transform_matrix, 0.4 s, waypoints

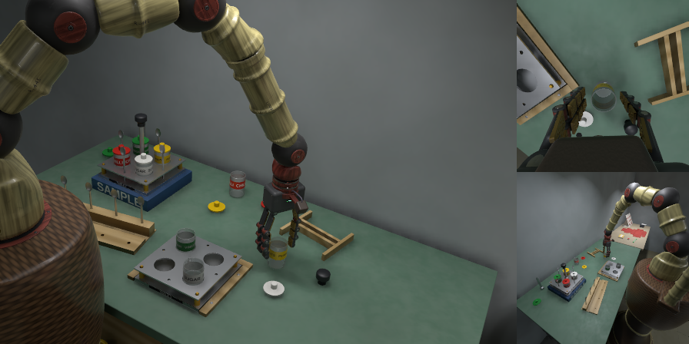R 606 -237 67, 1 0 -100, 93 -36 0, 72. Base. Camera -297 -838 896, 69 52 -50, 64 -77 8
matrix: 0.356 0.934 0.006 0.606 0.934 -0.356 0.001 -0.237 0.003 0.005 -1.000 0.067; gripper: 0.072
base: 0.000 0.000 0.000

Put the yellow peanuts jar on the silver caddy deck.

matrix: 0.364 0.931 0.005 0.608 0.931 -0.364 -0.002 -0.238 0.000 0.005 -1.000 0.065; gripper: 0.044
